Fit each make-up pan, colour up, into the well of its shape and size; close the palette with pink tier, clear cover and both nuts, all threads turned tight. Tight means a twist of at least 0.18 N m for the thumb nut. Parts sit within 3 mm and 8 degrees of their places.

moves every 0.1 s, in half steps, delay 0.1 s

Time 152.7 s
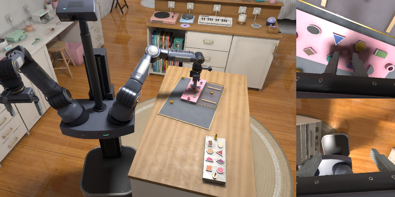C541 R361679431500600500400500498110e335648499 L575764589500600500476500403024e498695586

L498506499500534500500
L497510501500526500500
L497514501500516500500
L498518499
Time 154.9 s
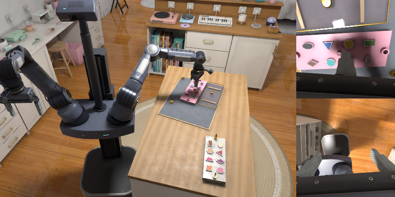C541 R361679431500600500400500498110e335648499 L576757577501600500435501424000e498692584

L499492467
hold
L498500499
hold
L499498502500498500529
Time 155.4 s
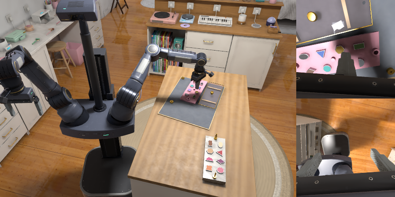C541 R361679431500600500400500498110e335648499 L576757573501600500430501429000e499691584

L497498512500488500500
L497498524500474500500
L496500533500466500500
L498502534500464500500
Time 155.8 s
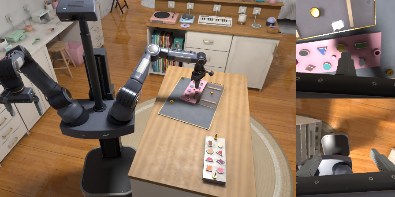C541 R361679431500600500400500498110e335648499 L576757576500600500439501421004e498691584

L496506533500464500500
L497510531500464500500
L496516528500464500500
L498522522500464500500
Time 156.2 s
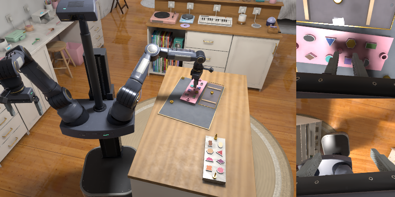C541 R361679431500600500400500498110e335648499 L575759583500600500463500407029e498691584

L498524515498470499500
L497524508500480500500
L498514503500490500500
hold
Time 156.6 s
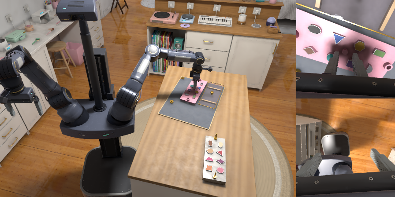C541 R361679431500600500400500498110e335648499 L575764586500600500481500402029e498693585

hold
hold
L497500501500514500495
L497502501501530498500
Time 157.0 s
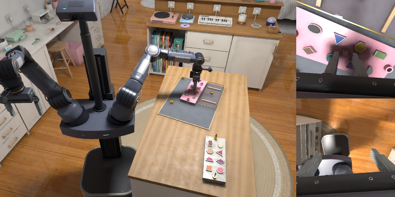C541 R361679431500600500400500498110e335648499 L575764586500600500478500402029e498693585

L499504502501536498500
L500504500500532500500
L498510499500526500500
L498516499500516500500
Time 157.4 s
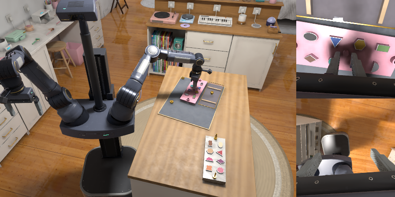C541 R361679431500600500400500498110e335648499 L575766586500600500455500411024e497695586

L498518499
L500518500
hold
L498504499
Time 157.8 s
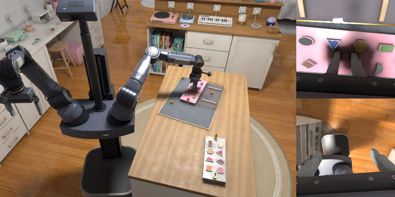C541 R361679431500600500400500498110e335648499 L575769586500600500454500411024e498697587

hold
L498498499500500500476
hold
hold
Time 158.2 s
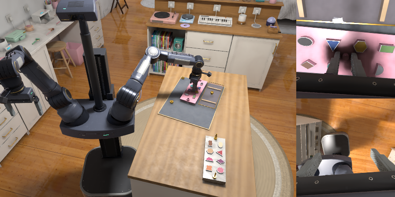C541 R361679431500600500400500498110e335648499 L575769586500600500454500411016e498697587

hold
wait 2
L497484501
L497460501
L498446487501508498500
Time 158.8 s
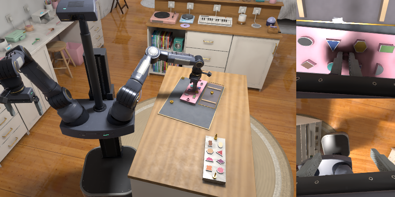C541 R362679431500600500400500498110e335648499 L575768586500600500454500411013e498695586

L501448465501524498500e498480492
L500460446500534500500
L500472436502538501500
L501480434500538500500
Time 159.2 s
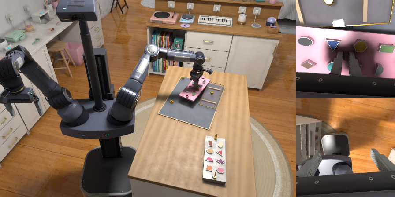C541 R361679431500600500400500498110e335648499 L576758578501600500438500421013e498691584

L499484433500538500500
L499484433500536500500
L500486432500538500500
L501488434499538502500
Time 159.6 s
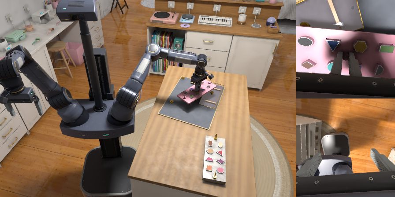C541 R361679431500600500400500498110e335648499 L576755562501600500417501444013e500689582

L500488432499538502500
L498490431500538500500
L499490433501538498500e522504488
L500490432498538499500
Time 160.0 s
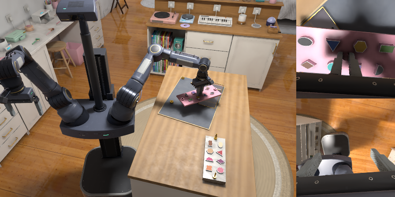C541 R362679431500600500400500498110e335647499 L577754550500600501406500467013e505689579

L500492432497538501500
L500492432500538500500
L500492432500536500500
L500492432500536500500
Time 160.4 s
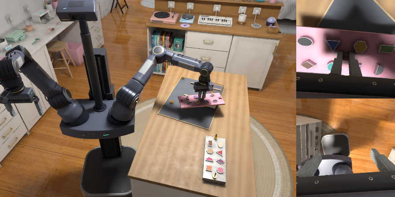C541 R362679431500600500400500498110e335647499 L577753535500600500400500495013e511690574

L498492435500536500500
L499492433500538500500
L499494433498538499500
L499494433498538499500e532514471
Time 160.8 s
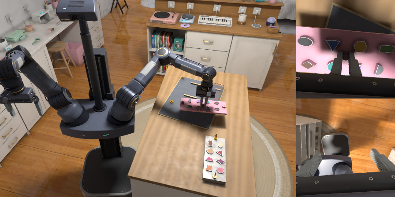C541 R362679431500600500400500498110e335647499 L578752519500600500403500526013e518691568

L499494433500538500500
L500494432500538500500
L500494432501538498500
L499494433499536497500
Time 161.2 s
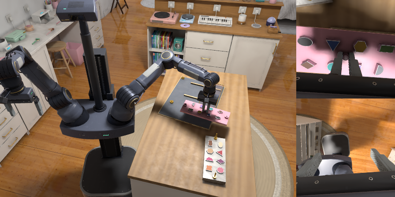C541 R362679431500600500400500498110e335648499 L579751506500600500413500549013e525693561

L499496433498536499500
L500496436500536500500
L500496432500538500500
L499494433500538500500
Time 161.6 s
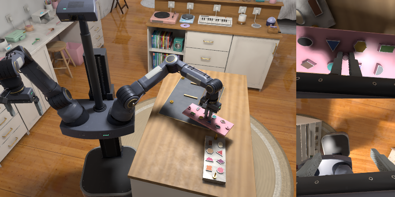C541 R362679431500600500400500498110e335648499 L579751491500600500430500571013e531695551

L499496433498538499500e530522452
L499496433498538499500e527518449
L499498433500538500500e525516445
L500496436500536500500
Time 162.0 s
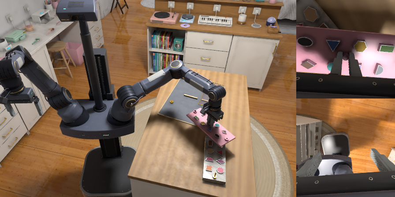C541 R362679431500600500400500498110e335647499 L580751477500600500453500588013e537699540

L501498434498536499500
L500498436498536499500
L499498433500538500500
L499498433501538498500
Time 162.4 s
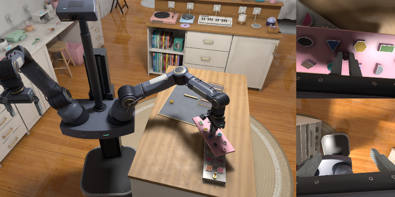C541 R362679431500600500400500498110e335647500 L580751462500600500479500598013e541702527

L499500433499538497500
L498500435498538499500
L500502436500536500500
L500504443500532500500
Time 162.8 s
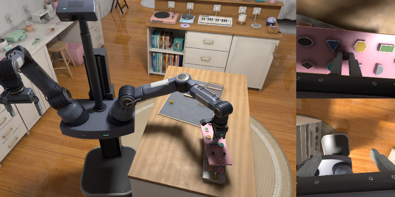C541 R361679431500600500400500498110e335647500 L581752448500600500507500600013e542705513

L499506460498524499500
L498504477498516499500
L498500492
hold
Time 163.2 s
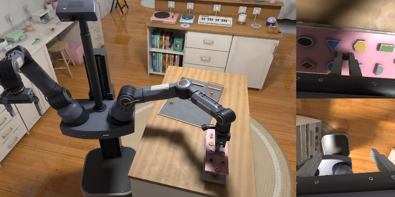C541 R362679431500600500400500498110e335647500 L581754440500600500523500597013e542706507

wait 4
L498494503
hold
L498494503
hold
hold
L499502502
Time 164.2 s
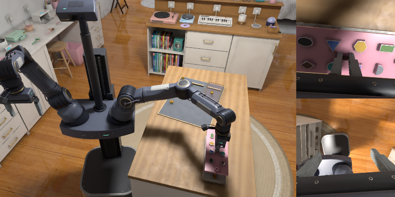C541 R362679431500600500400500498110e335647500 L581754440500600500523500597013e542706507

L502508501
L502510501
L499508502
L497508501
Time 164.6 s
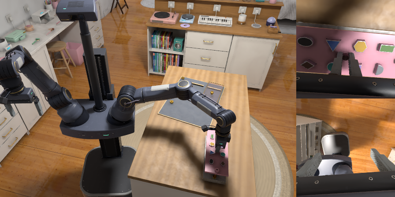C541 R362679431500600500400500498110e335647500 L582756440500600500523500597013e543708507

L498510503
L498512503
L498510503
L499506502503500499500
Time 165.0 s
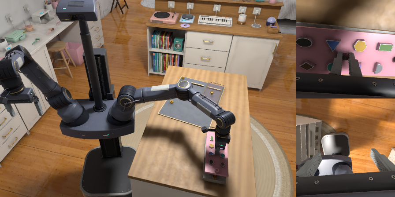C541 R361679431500600500400500498110e335647500 L582758440500600499523501597013e543709508

hold
hold
L497496501506498499500
L497484498511498497500
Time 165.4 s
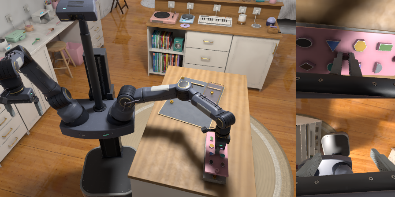C541 R361679431500600500400500498110e335647499 L582758440500600500522500597013e543708507

L497476498
L497476501
hold
L498492503
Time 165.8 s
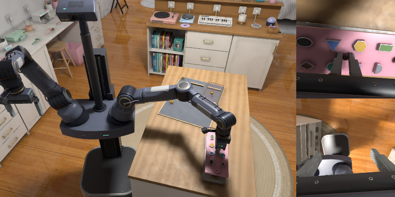C541 R362679431500600500400500498110e335647500 L582755439501600505522495597013e542707504

hold
L497494501
hold
hold
L500498504497500501500
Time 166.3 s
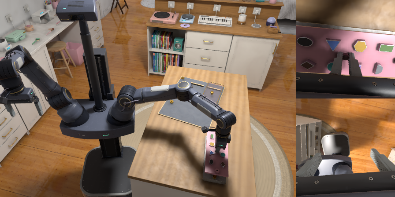C541 R362679431500600500400500498110e335647500 L582755439501600505522495597013e542706504

L501498506496500500500
L500502504
L498506503
L496510502
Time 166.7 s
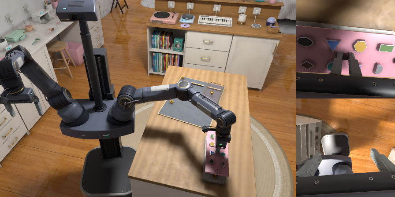C541 R362679431500600500400500498110e335647500 L582756440501600503522497598013e542707506

L499510502
L499512502
L499510502
L498506503
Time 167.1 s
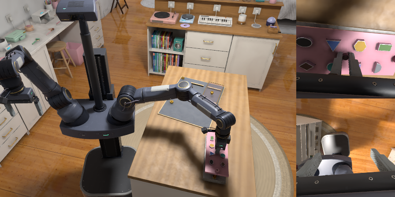C541 R361679431500600500400500498110e335647500 L582758440501600502522498598013e542708506

hold
hold
hold
L497494501505498496500
L496484500510498492500
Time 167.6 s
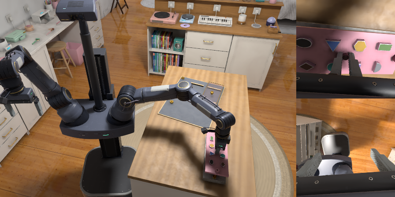C541 R361679431500600500400500498110e335647499 L582758440501600502522497598013e542708506

L496476500
L496478502
L498484503
hold
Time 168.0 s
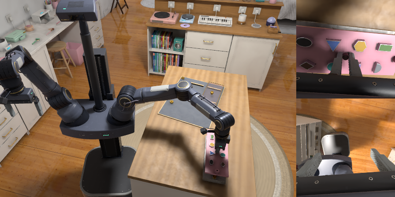C541 R362679431500600500400500498110e335647500 L582755440504600507521493598013e542706504

hold
hold
L498498503496500500500
L500500504493500500500
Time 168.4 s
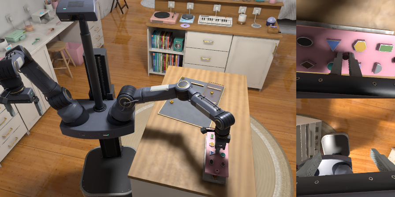C541 R362679431500600500400500498110e335647500 L582755439505600506521494598013e542706505

L500502504
L498506503
L496508502
L498512503
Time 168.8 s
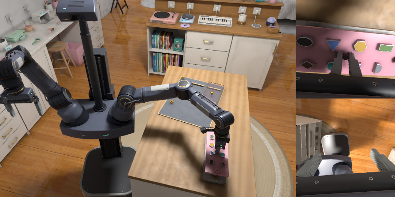C541 R361679431500600500400500498110e335647500 L582757440504600503521496598013e542706507

L499512502
L499512502
hold
hold
